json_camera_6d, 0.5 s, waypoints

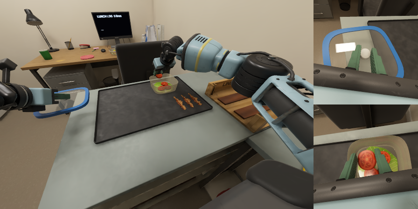R 12 -193 640, -28 24 93, 89 -29 34, 40. L -368 -32 408, 2 -8 100, 100 1 -2, 22. Base. Head -22 41. Camera 375, 0 -75 -66
{"right": {"position": [0.012, -0.193, 0.640], "rotation": [-0.350, -0.927, 0.134, 0.895, -0.288, 0.341], "gripper": 0.040}, "left": {"position": [-0.368, -0.032, 0.408], "rotation": [0.007, -0.997, -0.083, 1.000, 0.008, -0.015], "gripper": 0.022}, "base": [0.000, 0.000, 0.000], "head": [-0.376, 0.717]}

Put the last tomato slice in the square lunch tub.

{"right": {"position": [0.011, -0.174, 0.659], "rotation": [-0.355, -0.925, 0.134, 0.895, -0.295, 0.335], "gripper": 0.039}, "left": {"position": [-0.368, -0.032, 0.407], "rotation": [0.007, -0.997, -0.083, 1.000, 0.008, -0.015], "gripper": 0.014}, "base": [0.000, 0.000, 0.000], "head": [-0.377, 0.717]}
